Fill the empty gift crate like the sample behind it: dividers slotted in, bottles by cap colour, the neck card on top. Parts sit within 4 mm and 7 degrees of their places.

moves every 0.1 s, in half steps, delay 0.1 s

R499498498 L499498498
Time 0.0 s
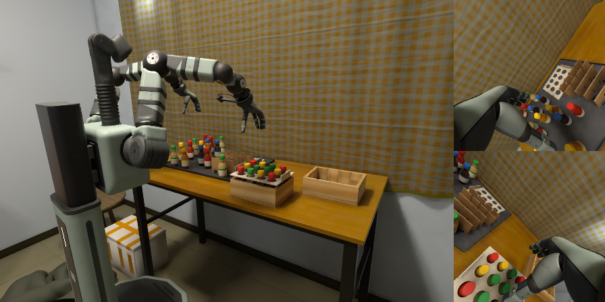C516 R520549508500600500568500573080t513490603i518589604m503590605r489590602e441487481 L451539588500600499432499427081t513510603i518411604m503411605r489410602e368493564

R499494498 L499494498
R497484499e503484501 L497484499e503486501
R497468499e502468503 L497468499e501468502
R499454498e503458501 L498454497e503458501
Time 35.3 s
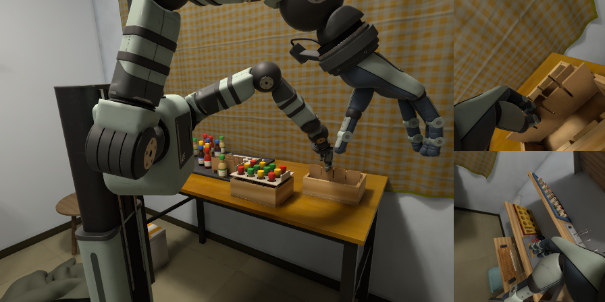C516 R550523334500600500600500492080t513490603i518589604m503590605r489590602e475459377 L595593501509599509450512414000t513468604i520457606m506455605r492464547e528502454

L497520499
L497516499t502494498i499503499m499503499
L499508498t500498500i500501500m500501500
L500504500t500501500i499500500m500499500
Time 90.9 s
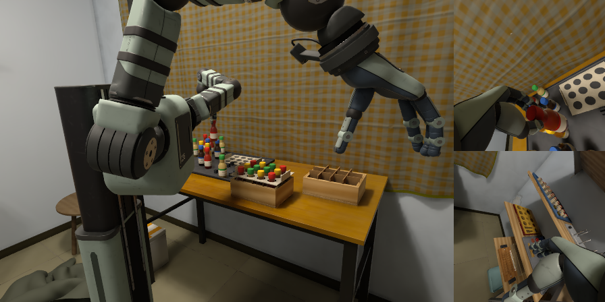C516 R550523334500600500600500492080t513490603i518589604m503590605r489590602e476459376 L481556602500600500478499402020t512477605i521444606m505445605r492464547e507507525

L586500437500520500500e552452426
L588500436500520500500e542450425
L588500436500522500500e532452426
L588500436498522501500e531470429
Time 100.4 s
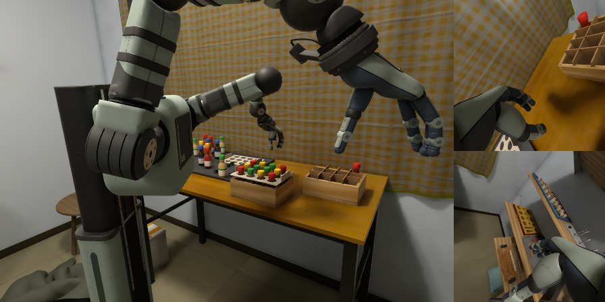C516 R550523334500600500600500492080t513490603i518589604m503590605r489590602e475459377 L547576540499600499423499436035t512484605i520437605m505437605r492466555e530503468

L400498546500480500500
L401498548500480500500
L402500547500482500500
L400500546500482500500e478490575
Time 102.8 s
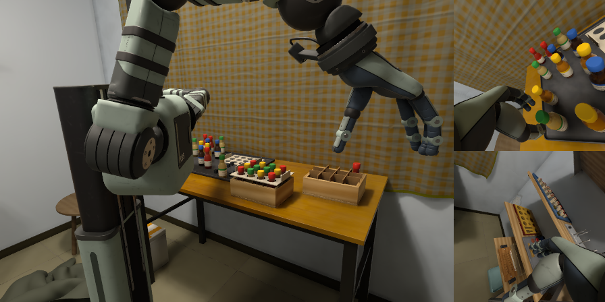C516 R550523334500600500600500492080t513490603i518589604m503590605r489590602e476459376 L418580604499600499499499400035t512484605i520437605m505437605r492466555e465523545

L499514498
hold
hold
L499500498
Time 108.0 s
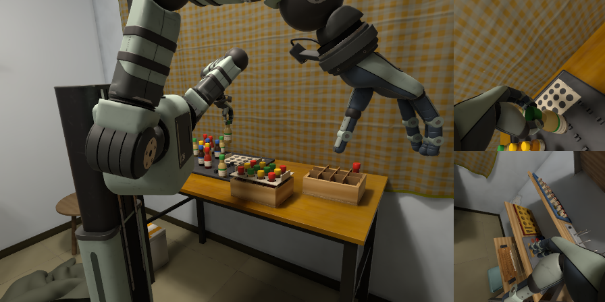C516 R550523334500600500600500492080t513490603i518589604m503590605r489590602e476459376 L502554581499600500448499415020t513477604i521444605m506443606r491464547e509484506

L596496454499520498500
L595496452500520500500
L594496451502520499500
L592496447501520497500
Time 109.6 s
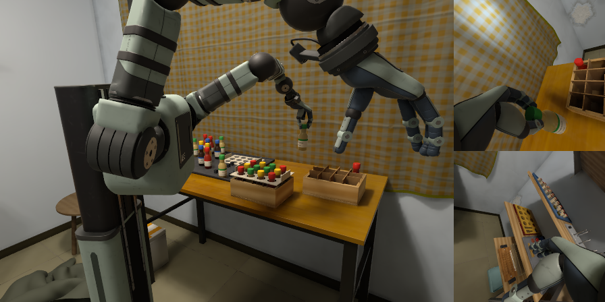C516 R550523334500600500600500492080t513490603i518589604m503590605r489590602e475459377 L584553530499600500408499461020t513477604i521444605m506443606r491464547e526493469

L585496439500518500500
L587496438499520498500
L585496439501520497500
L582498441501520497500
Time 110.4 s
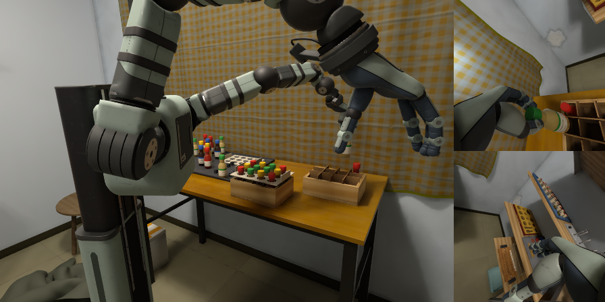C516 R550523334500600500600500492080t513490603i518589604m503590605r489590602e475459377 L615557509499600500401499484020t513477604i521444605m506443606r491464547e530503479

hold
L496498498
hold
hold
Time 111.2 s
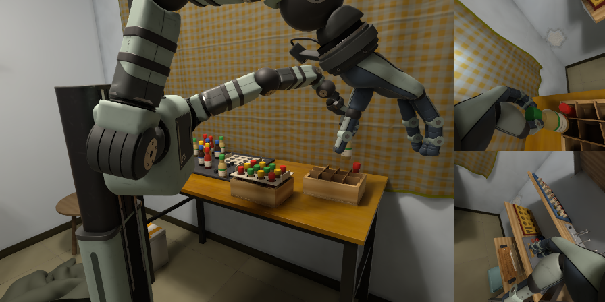C516 R550523334500600500600500492080t513490603i518589604m503590605r489590602e475459377 L615558509499600500401499484020t513477605i520445605m506443605r491463547e530504478

L495496499
hold
L495496499
hold
hold
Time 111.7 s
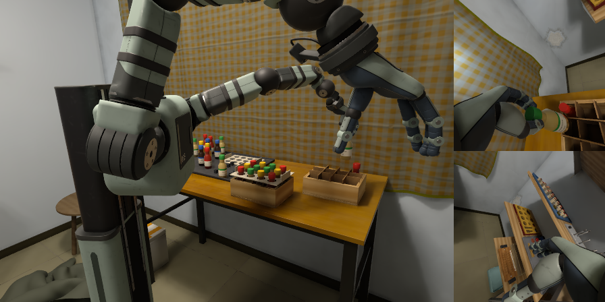C516 R550523334500600500600500492080t513490603i518589604m503590605r489590602e475459377 L615558509499600500401499484020t513477605i520445605m506443605r491463547e530504478

L493516500
L490536499
L492544498501500502500
L495544499
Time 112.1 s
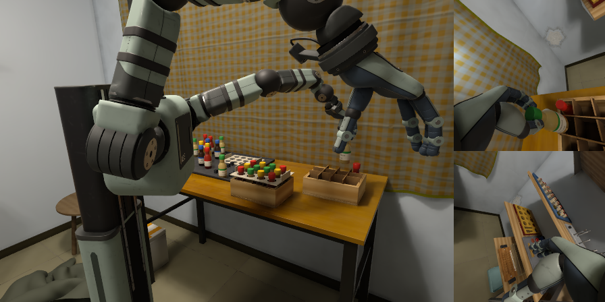C516 R550523334500600500600500492080t513490603i518589604m503590605r489590602e475459377 L614564509499600500401499484020t513477605i520445605m506444605r491463547e531506475

L495540499
L495534499
L496530498
L497526499
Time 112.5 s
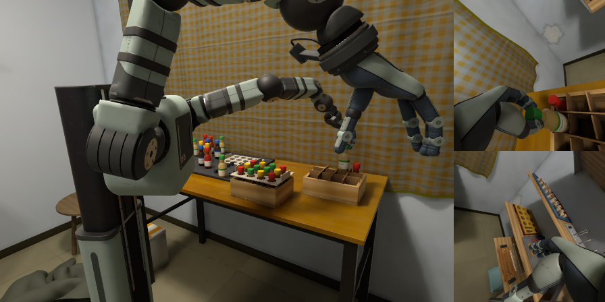C516 R550523334500600500600500492080t513490603i518589604m503590605r489590602e475459377 L614573509499600500401499484020t513477605i520445605m506444605r491463547e533510474

L497516499
hold
hold
Li499504499m499509497
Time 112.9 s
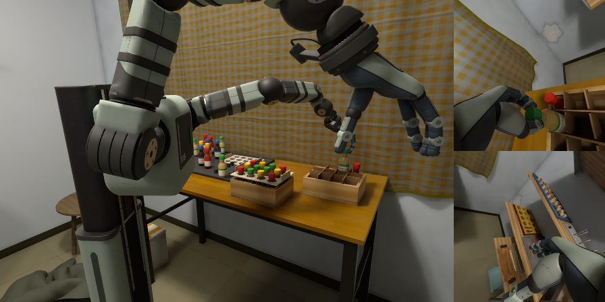C516 R550523334500600500600500492080t513490603i518589604m503590605r489590602e475459377 L614576509499600500401499484020t513477605i520445605m506444605r491463547e533511474

hold
hold
L496514498
L496534498501498497500e508528493
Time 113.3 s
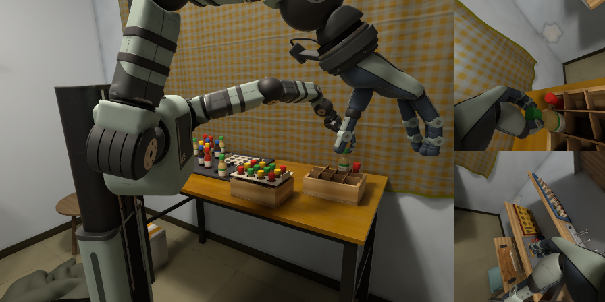C516 R550523334500600500600500492080t513490603i518589604m503590605r489590602e475459377 L614577509499600500401499484020t513477605i520445605m505444605r491463547e533512474

L499548498e508538493
L499548498
L497538499
L496528500t500491498i500503500m500506498
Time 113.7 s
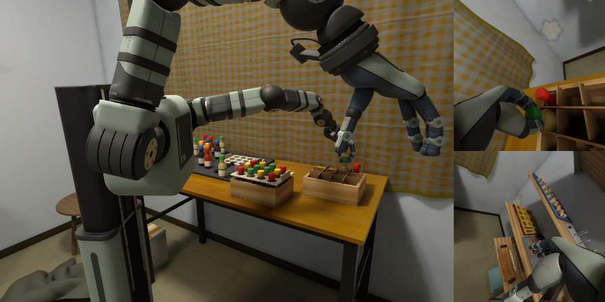C516 R550523334500600500600500492080t513490603i518589604m503590605r489590602e475459377 L614587508500600500401500483020t513477605i520445605m505444605r491463547e534519472

L496514500t500497499i500501500m500502499
Lt500501500i500500499m500499500
Li500499500
Li500499500m500499500
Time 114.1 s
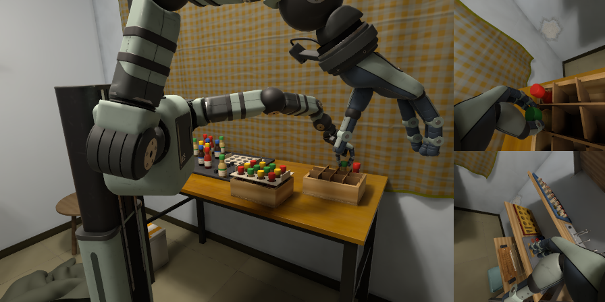C516 R550523334500600500600500492080t513490603i518589604m503590605r489590602e475459377 L614589509500600500401500483024t513479605i520443605m505442606r491463547e534520472

Lt500501500i500499500m500499500
Lt500503500i500497500m500497500
Lt500506500i500494500m500495500r500501502
Lt500505500r500502505
Lt499503500r501502505
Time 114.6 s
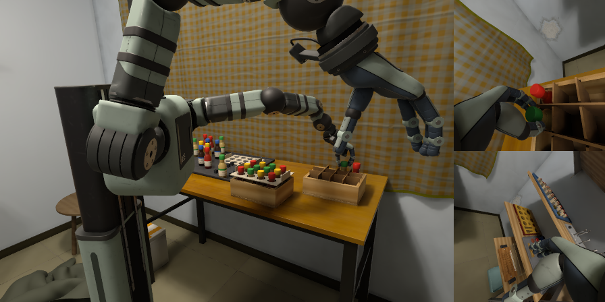C516 R550523334500600500600500492080t513490603i518589604m503590605r489590602e475459377 L614589509500600500401500483032t513483605i520439605m505438606r491464548e534520472

L497490499r501501505
L497476499r500501504
L494458501
L489446502t500499500
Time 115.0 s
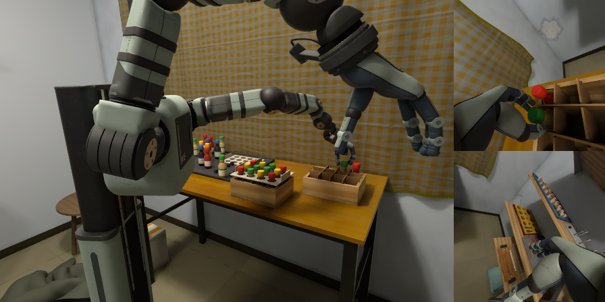C516 R550523334500600500600500492080t513490603i518589604m503590605r489590602e475459377 L614586509500600500401500483035t512485605i520437605m505437606r492466554e534517472

L468448512500496500500r500500501
L436460525500488500500
L414476535500482500500
L406490540500480500500e492482463
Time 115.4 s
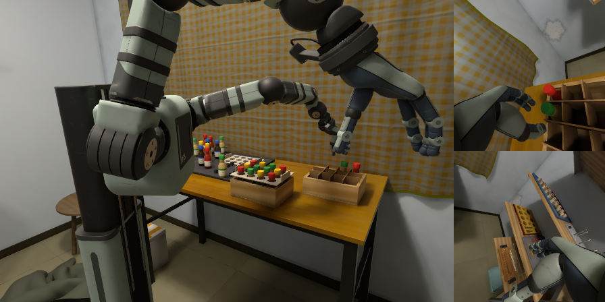C516 R550523334500600500600500492080t513490603i518589604m503590605r489590602e475459377 L605576513500600500403500477034t513484605i520437605m505437606r491466555e532508465

L401498545500480500500e495492471
L401500545500480500500
L403500544498480501500
L401500545499480503500
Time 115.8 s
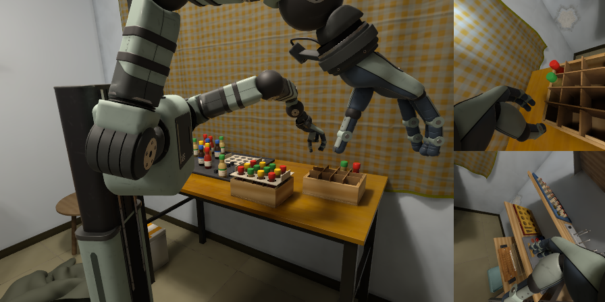C516 R550523334500600500600500492080t513490603i518589604m503590605r489590602e475459377 L584576523501600500407501463034t513484605i520437605m505437606r491466555e531505461

L401500545501480502500
L402500542500480500500e500494512
L403498544500480500500
L403500544501480502500
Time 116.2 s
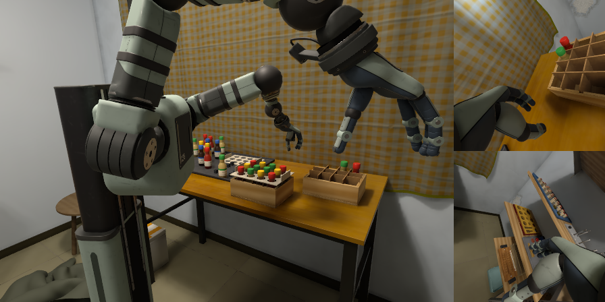C516 R550523334500600500600500492080t513490603i518589604m503590605r489590602e475459377 L562576533501600500414501449034t513484605i520437605m505437606r491466555e530502464

L403500544501480502500
L402500542498480501500e497490543
L402498542498480501500e495490551
L405498543500480500500e491488556
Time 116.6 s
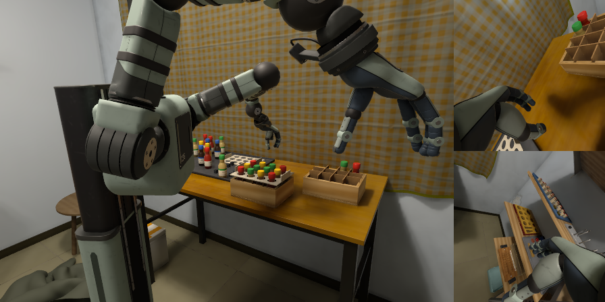C516 R550523334500600500600500492080t513490603i518589604m503590605r489590602e475459377 L541576543500600500423500436034t513484605i520437605m505437606r491466555e529499474

L405498543500480500500e488486563
L402500542500480500500e483488567
L402500542500480500500e478490570
L405498543500480500500
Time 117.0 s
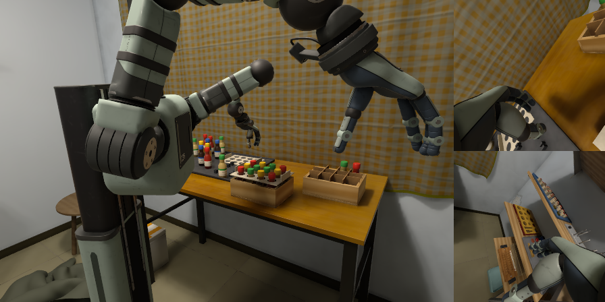C516 R550523334500600500600500492080t513490603i518589604m503590605r489590602e475459377 L520576553501600500434501425034t513484605i520437605m505437606r491466555e525496490

L403498544500480500500
L402498542500480500500
L404498541500480500500
L405500543500480500500e459508570
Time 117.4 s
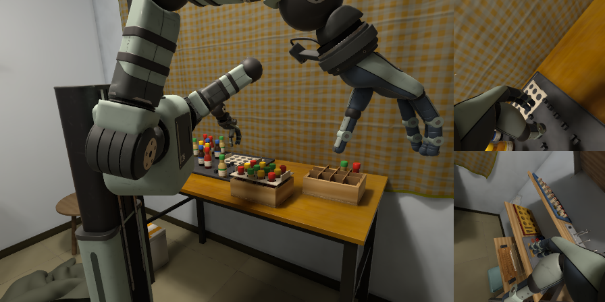C516 R550523334500600500600500492080t513490603i518589604m503590605r489590602e475459376 L499576563501600500446501416034t513484605i520437605m505437606r491466555e515493507

L403500544500480500500
L405498543501480502500e443494558
L404498541501480502500e435486551
L404498541500480500500
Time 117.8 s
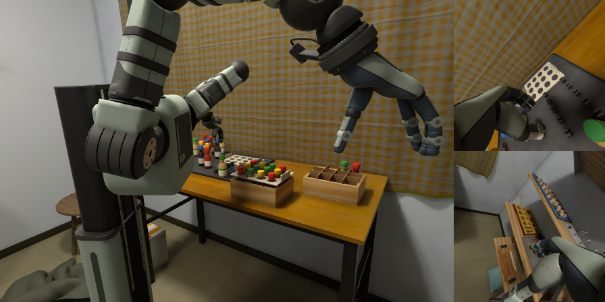C516 R550523334500600500600500492080t513490603i518589604m503590605r489590602e476459376 L478576573500600500460500408034t513484605i520437605m505437606r491466555e503493521

L402498542500480500500
L405498543502480499500
L405500543502480499500
L402498542502480499500
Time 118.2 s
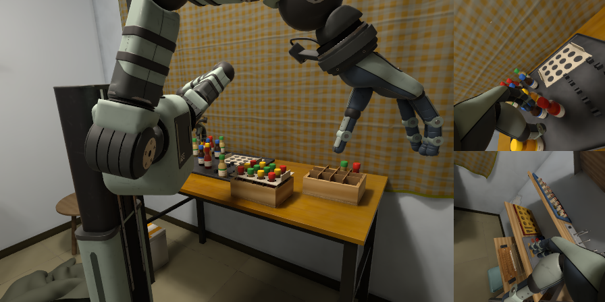C516 R550523334500600500600500492080t513490603i518589604m503590605r489590602e476459376 L456576582501600500474500403034t513484605i520437605m505437606r491466555e490497531

L407502539500480500500
L417510536500482500500
L439518526503488501500
L472526511503494501500
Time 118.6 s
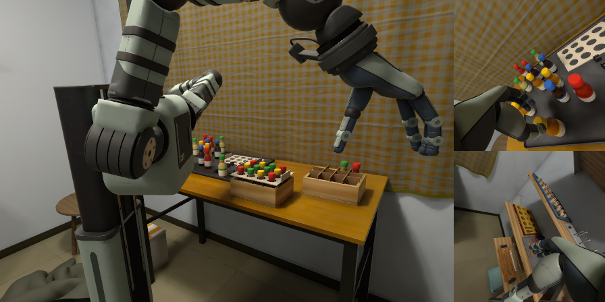C516 R550523334500600500600500492080t513490603i518589604m503590605r489590602e476459376 L437578591501600500488500401034t513484605i520437605m505437606r491466555e479504539

L492522502e497518506
L499510498e502512503
hold
hold
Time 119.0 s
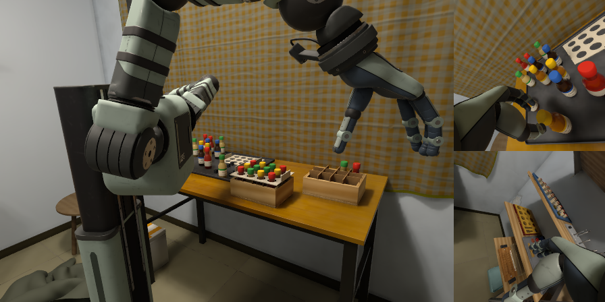C516 R550523334500600500600500492080t513490603i518589604m503590605r489590602e476459376 L436582592501600500490501401034t513484605i520437605m505437606r491466555e478507539

L496498498
hold
hold
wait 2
L499498498
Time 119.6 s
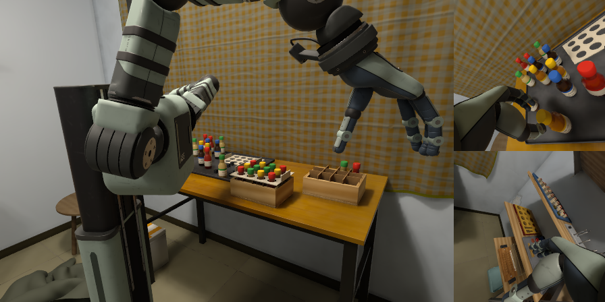C516 R550523334500600500600500492080t513490603i518589604m503590605r489590602e476459376 L435582592500600501490501401034t513484605i520437605m505437606r491466555e478507539

hold
L499498498
hold
L499500498
hold
L499500498
L497510499
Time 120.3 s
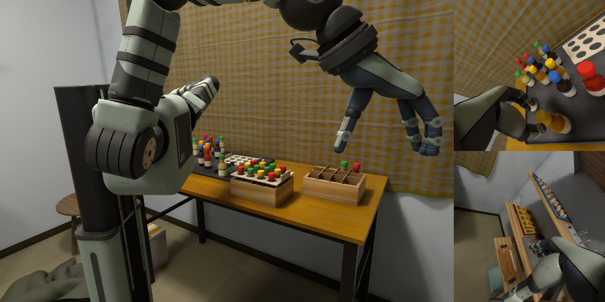C516 R550523334500600500600500492080t513490603i518589604m503590605r489590602e476459376 L436582592500600501490501401034t513484605i520437605m505437606r491466555e478506539

L496522500
L497524499
L498522501t500497500i500501501m500502500
L499520498t500494500i500504501m500506500
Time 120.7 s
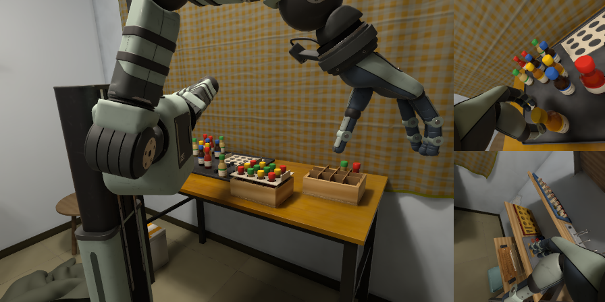C516 R550523334500600500600500492080t513490603i518589604m503590605r489590602e476459376 L435587593501600500490501401034t513483605i520437605m505437606r491466555e477508540

L498514497i500505500
L499508498t500494500i499507500m500506500
Lt500495500i499507500m500506500
Lt500500499i500506500m500501500
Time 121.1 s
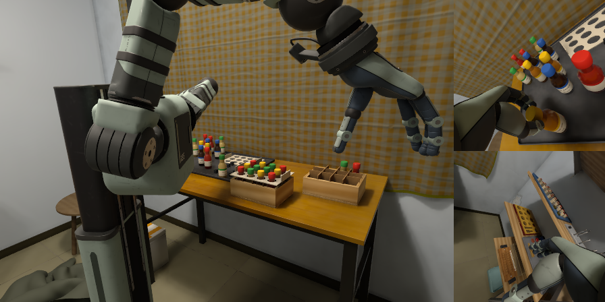C516 R550523334500600500600500492080t513490603i518589604m503590605r489590602e476459376 L435590593500600501490501401022t513478605i520443606m505444606r491466555e477509541

Lt500496499i500502499m500502499
Lt501490497i499503498m500504498r500500498
Lt501485496i499505498m500506497
Lr500500497
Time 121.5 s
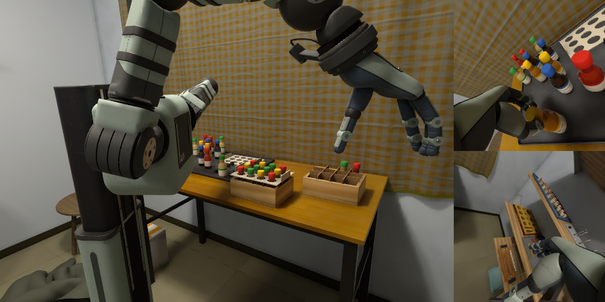C516 R550523334500600500600500492080t513490603i518589604m503590605r489590602e476459376 L436590593500600500490501401021t513477604i520444605m505444605r491466554e477509541

Li499506499
L496496498r500500498
L496490498r500500498
L499476498i499507498r500500498
L501456497
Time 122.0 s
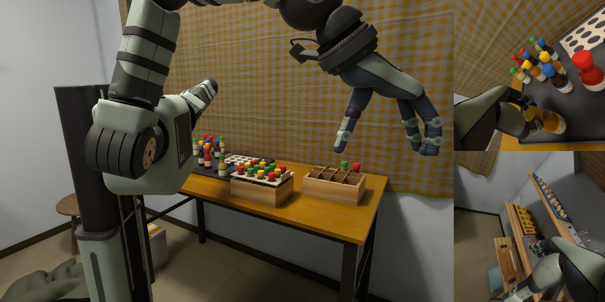C516 R550523334500600500600500492080t513490603i518589604m503590605r489590602e476459376 L435588593500600500490501401020t513477604i520444606m505444605r491466551e477508540

L506430494r500499498
L516412491500502500500
L532408484498504501500e529440467
L551414476498508501500i499506498r500499498e533422453
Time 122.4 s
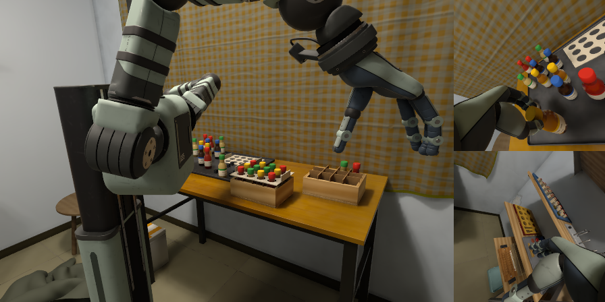C516 R550523334500600500600500492080t513490603i518589604m503590605r489590602e476459376 L438573591500600500489500401020t512477604i520444605m505444605r491465549e483500535

L568430466500516500500e534426446
L581450460500524500500e533432442
L588470456499524498500e542452444
L594484455499524498500e550470446
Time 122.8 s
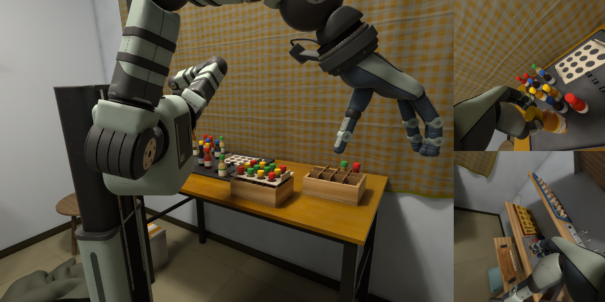C516 R550523334500600500600500492080t513490603i518589604m503590605r489590602e476459376 L455559584500600500475500403020t512477604i520444605m505444605r491464547e491485523

L596492454500522500500e546468439
L596492454500522500500e545472437
L593492453500522500500
L594494455500522500500
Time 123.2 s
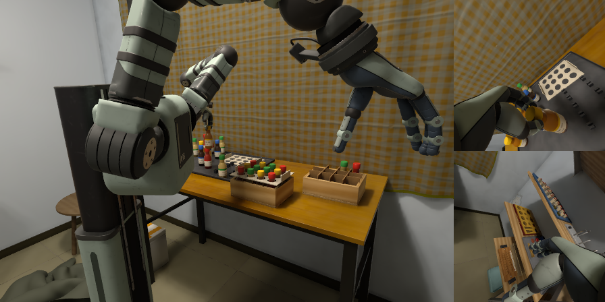C516 R550523334500600500600500492080t513490603i518589604m503590605r489590602e476459376 L476558574500600500459500409020t512477604i520444605m505444605r491464547e502480509

L594494455500522500500
L594494455499522498500
L594492455499520498500e545508437
L594492455500520500500e544514436
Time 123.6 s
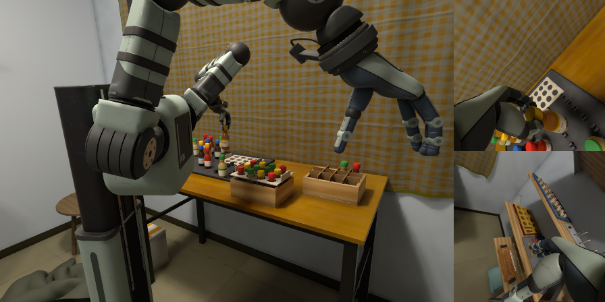C516 R550523334500600500600500492080t513490603i518589604m503590605r489590602e476459377 L498557564500600500444500417020t512477604i520444605m505444605r491464547e512481495

L596494454500522500500e537514435
L594494455499522498500e530514439
L594492455499522498500
L594492455500522500500
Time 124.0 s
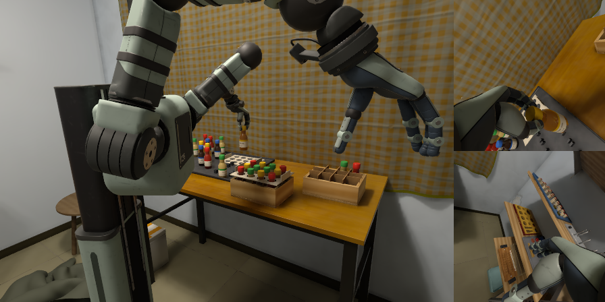C516 R550523334500600500600500492080t513490603i518589604m503590605r489590602e475459377 L520556554500600500432500427020t512477604i520444605m505444605r491464547e519484482

L594492455500522500500
L594492455500522500500
L594492455499520498500e517520458
L594494455499520498500
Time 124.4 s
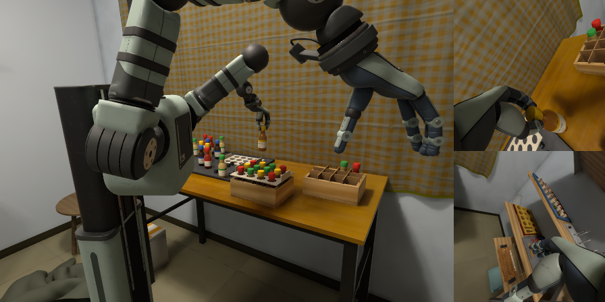C516 R550523334500600500600500492080t513490603i518589604m503590605r489590602e475459377 L542555544499600500420499440020t512477604i520444605m505444605r491464547e523487471

L595494457502522499500
L595492457502522499500
L594492455499522498500
L594492455499522498500e509518492
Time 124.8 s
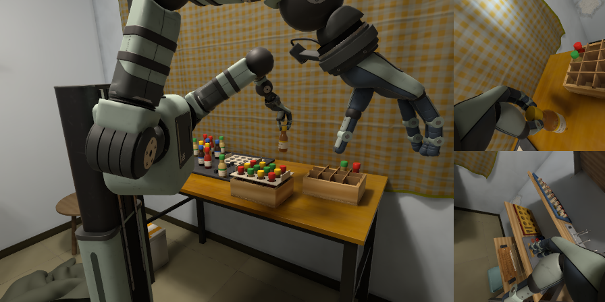C516 R550523334500600500600500492080t513490603i518589604m503590605r489590602e475459377 L563555535499600500411499454020t512477604i520444605m505444605r491464547e524490466

L594492455499522498500
L596494454500522500500
L595492457502520499500
L593492458501520497500
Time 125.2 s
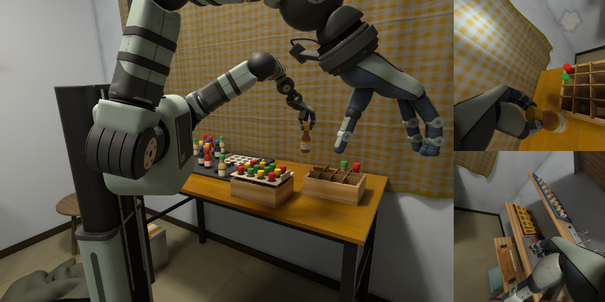C516 R550523334500600500600500492080t513490603i518589604m503590605r489590602e475459377 L585554524498600500405498469020t512477604i520444605m505444605r491464547e526493467

L589496458499520498500
L578500462499520498500
L549512477
L519524489501504497500
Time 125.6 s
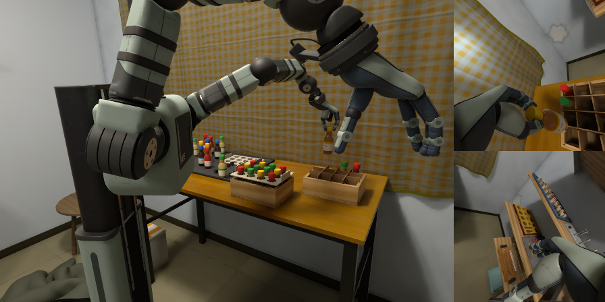C516 R550523334500600500600500492080t513490603i518589604m503590605r489590602e475459377 L604554516499600500401499483020t512477604i520444605m505444605r491464547e528498474

L504516495
hold
hold
hold
